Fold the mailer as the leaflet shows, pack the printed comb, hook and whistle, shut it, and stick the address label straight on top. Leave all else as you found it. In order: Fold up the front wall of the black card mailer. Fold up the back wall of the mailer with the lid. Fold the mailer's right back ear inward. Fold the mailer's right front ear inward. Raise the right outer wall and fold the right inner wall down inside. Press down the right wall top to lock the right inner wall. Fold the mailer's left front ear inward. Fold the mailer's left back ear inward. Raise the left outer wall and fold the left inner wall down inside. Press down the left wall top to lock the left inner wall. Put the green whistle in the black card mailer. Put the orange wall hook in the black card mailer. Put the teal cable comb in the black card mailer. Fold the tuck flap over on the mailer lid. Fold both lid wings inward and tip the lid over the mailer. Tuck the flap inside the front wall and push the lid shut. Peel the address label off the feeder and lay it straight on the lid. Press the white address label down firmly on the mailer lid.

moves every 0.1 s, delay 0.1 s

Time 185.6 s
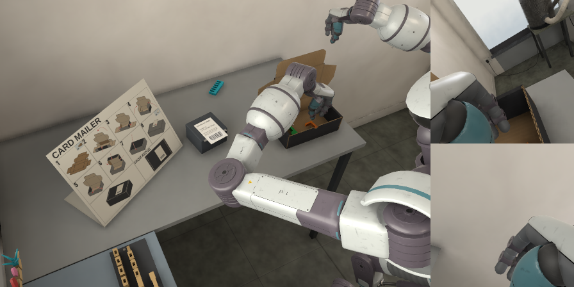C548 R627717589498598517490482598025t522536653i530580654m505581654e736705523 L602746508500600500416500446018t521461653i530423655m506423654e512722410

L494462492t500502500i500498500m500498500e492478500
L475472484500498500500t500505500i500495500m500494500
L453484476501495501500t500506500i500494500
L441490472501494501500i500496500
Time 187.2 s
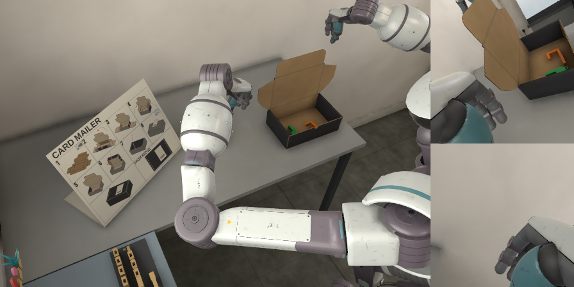C548 R626716589498598518490482598025t522536653i530580654m505581654e736705523 L519731501493599507436500423055t521479653i530404655m506404654e492711374

L481503563502493503500t500504500i500496500m500496500
L485504564502494503500t500508500i500491500m500491500e516490552
L489505565502494503500t500510500i500490500m500489500e520489554
L491506566502494504500t500511500i500489500m500489500e524488555
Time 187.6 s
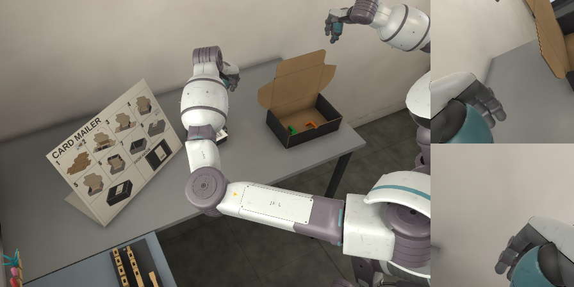C548 R626716589498598518490482598025t522536653i530580654m505581654e736705523 L512733528490599507444500417068t521486653i530397655m505397654e499707396

L493508566502494504500t500512500i500489500m500489500e528488556
L493511565502494504500t500512500i500489500m500489500e533489556
L494517563503494504500t501511500i500490500m500489500e537491555
L496529557503494503500t501510500i500490500m500490500
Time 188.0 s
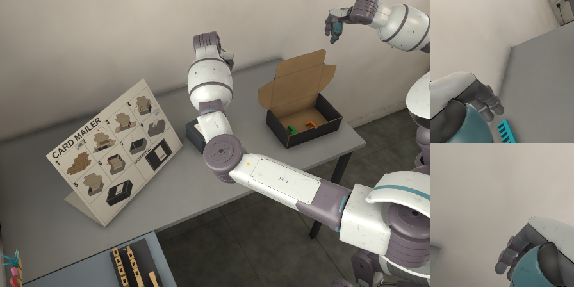C548 R627716589498598517490482598025t522536653i530580654m505581654e736705523 L509738555486599507451499413097t521501653i530383655m505383655e514702420

L498538547502495503500t500507500
L500528528
L501510511t500501500
hold
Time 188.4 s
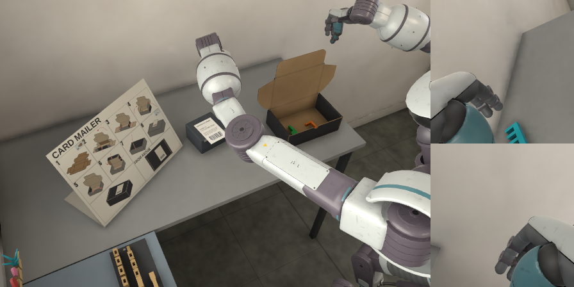C548 R627717589498598517490483598025t522536653i530580654m505581654e736705523 L508748568484598508455499411110t521508653i530377655m505377655e526703433

hold
hold
hold
L501501502
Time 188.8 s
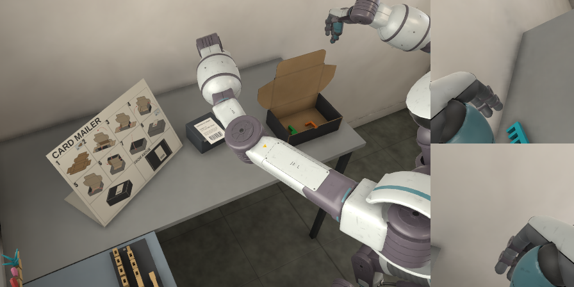C548 R627717589498598517490482598025t522536653i530580654m505581654e736705523 L508748568483598508455500411110t521507653i530377655m505377655e526703432

L501500502
hold
L501499501
hold
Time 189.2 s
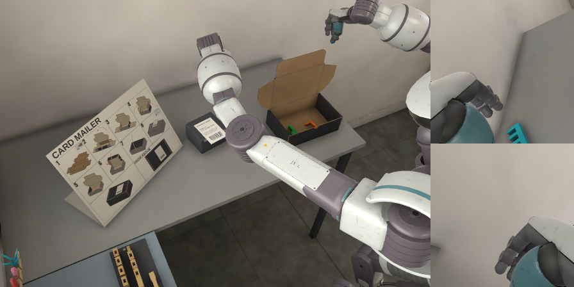C548 R627716589498598517490482598025t522536653i530580654m505581654e736705523 L508748568483598508455500411110t521507653i530377655m505377655e526703433

hold
L499510501500500499500
L498520501499500498500
L497526501499499498500
L497524502e505504504
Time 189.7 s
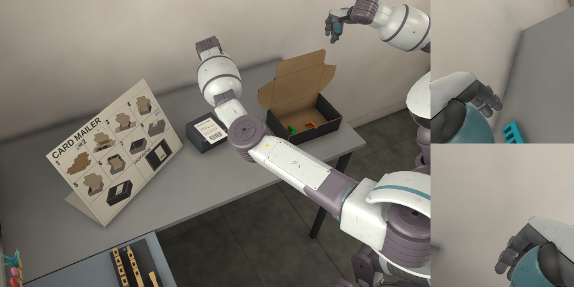C548 R627716589498598517490482598025t522536653i530580654m505581654e736705523 L508755569485599507455500411110t521507653i530377655m505377655e529705435

L499524501500500499500e503501503
L500520500e502501502
L500513499500500500500e501502501
L500505500e500501500
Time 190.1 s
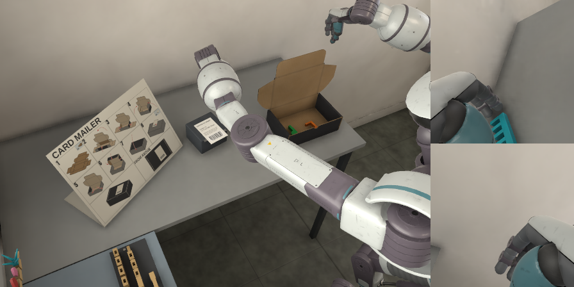C548 R627716589498598517490482598025t522536653i530580654m505581654e736705523 L507763569486599507455500411110t521507653i530377655m505377655e530706435

hold
Lt500498500i500502500m500501500
Lt500495500i500505500m500505500
Lt500495500i500505500
Lt500496500i500505500m500505500
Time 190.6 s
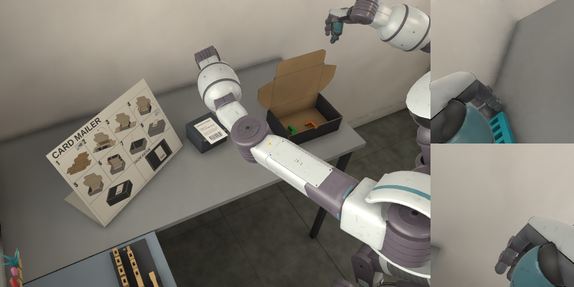C548 R627716589498598517490482598025t522536653i530580654m505581654e736705523 L507763569486599507455500411104t522504653i530380655m505380655e530706435

Lt500496500i500505500m500505500
Lt500496500i500505500m500505500
Lt500496500i500506500m500505500
Lt500496500i500506500m500505500
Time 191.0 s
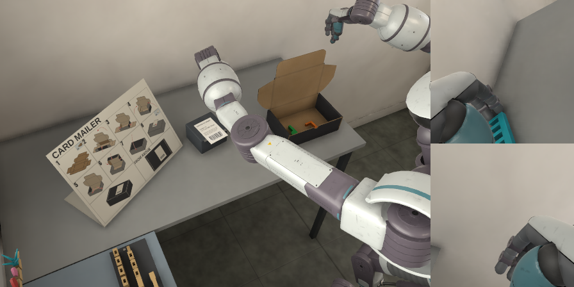C548 R627716589498598517490482598025t522536653i530580654m505581654e736705523 L508763569486599508455501411093t522498653i530385654m505386655e530706435

Lt500496500i500506500m500505500
Lt499500500i500506500m501500500
Lt499501500i500507501
Lt500497500i500503501m500501500
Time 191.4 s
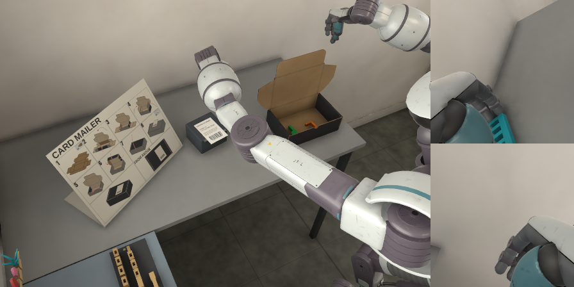C548 R627716589498598517490482598025t522536653i530580654m505581654e736705523 L508763569486599508455501411088t521497653i530389654m506388655e530706435

Lt501489501i500506501m500504500
Lt501482500i500510500m500506499
Lt501482500i500512500
Lm500506499
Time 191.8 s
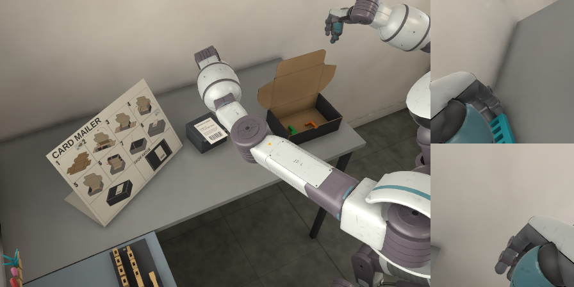C548 R627716589498598517490482598025t522536653i530580654m505581654e736705523 L508763569486599508455501411085t522494654i530389655m506389654e530706435

Lm500506500
hold
hold
L502475495
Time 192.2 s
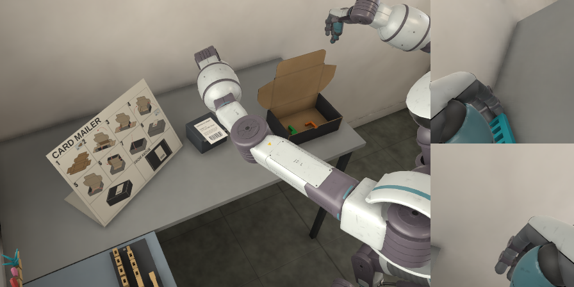C548 R627716589498598517490482598025t522536653i530580654m505581654e736705523 L508763569486599508455501411085t522494654i530389655m506389654e530706435

L504449488499501500500
L504435479500503500500e468476474
L506442470500504500500e466480468
L508456457500505500500e461490456
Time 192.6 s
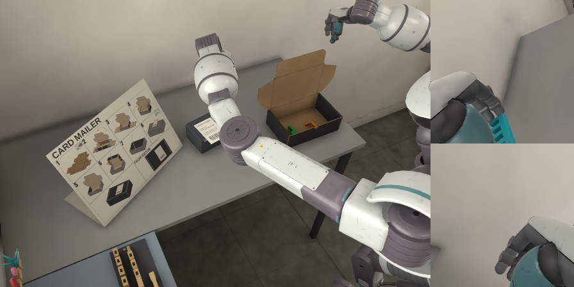C548 R627716589497598517490482598025t522536653i530580654m505581654e736705523 L509741561485599508452500412085t522495654i530389655m506389655e517698425

L510471447500506499500e460499447
L509485439499506499500e462505441
L510491436499507498500e467507442
L511493435499507498500
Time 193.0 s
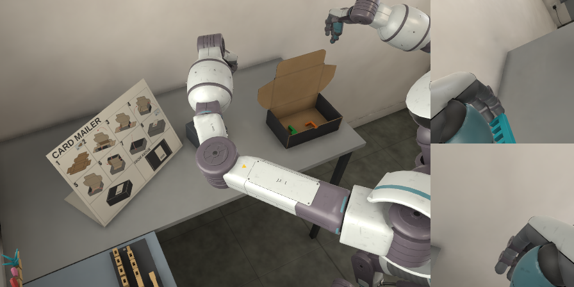C548 R626717589497598517490482598025t522536653i530580654m505581654e737705523 L513733536486599510445500417085t522495654i530389655m506389655e500699401

L512493435499507499500
L515495436499508499500
L519497437499508498500e484505447
L523497439499507498500e487501449
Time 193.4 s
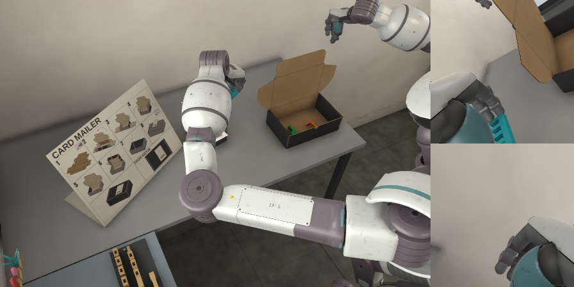C548 R627717589497598517490482598025t522536653i530580654m505581654e737705523 L519731509487598512436501423085t522495654i530390655m506389655e491703377

L529499442498507499500
L540499452498508499500
L551499465499509499500
L559498482499508499500e500500501
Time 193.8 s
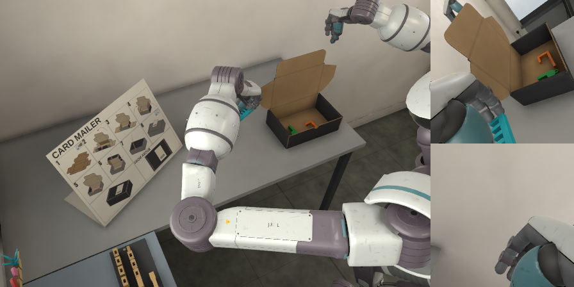C548 R627716589497598517490482598025t522536653i530580654m505581654e737705523 L535730489488599513428500431085t522495654i530390655m506389655e488705362

L563498497499508499500
L565498510499508499500
L563502519499507499500
L558504529499507499500e514500553
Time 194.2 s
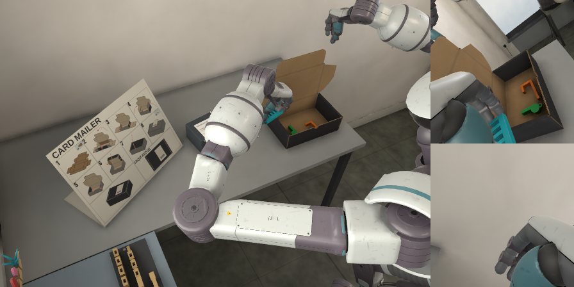C548 R627716589498598517490482598025t522536653i530580654m505581654e736705523 L561730490490599513421500439085t522495654i530390655m506389655e491705375

L554506535500507499500
L551507538501507500500
L550510539501507500500
L545519537500507499500e526508548
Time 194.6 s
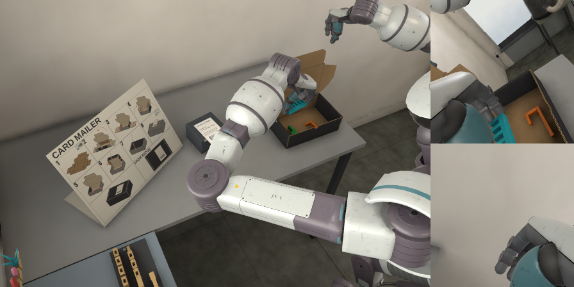C548 R627716589498598517490482598025t522536653i530580654m505581654e736705523 L584733506491599513415499447085t522495654i530390655m506389655e501706399

L538530534500506499500
L521546524501504500500
L505555514
L497546505501501500500e504525495
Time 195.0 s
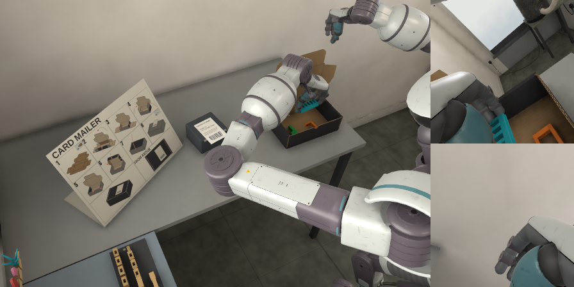C548 R627717589498598517490482598025t522536653i530580654m505581654e736705523 L595751516492599513412499453085t522495654i530390655m506389655e509715410

L497529501e501514495
L499520500e501510496
L500518500e501510496
L500512500
